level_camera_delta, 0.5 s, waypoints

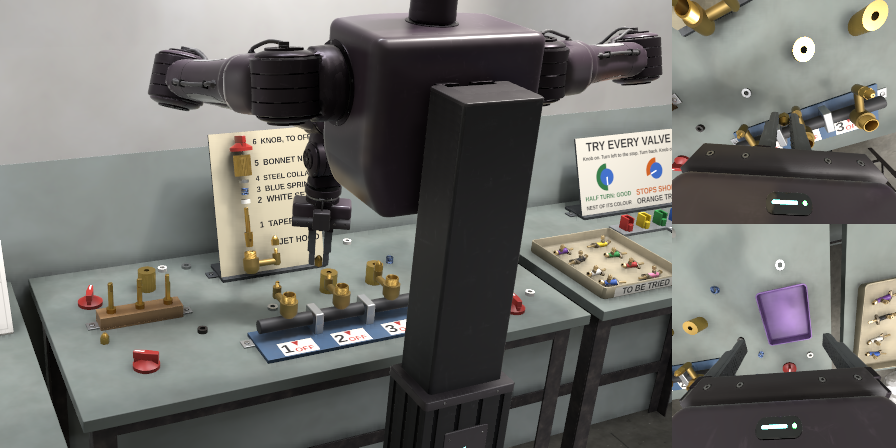R 357 723 1855, 0 100 0, 94 0 34, 110. L 15 776 1625, 0 100 0, 100 0 -1, 16. Base. Camera 896, 2 40 92, 100 -6 0

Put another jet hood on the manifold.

R500500500 L522506495500486500495 B500500500
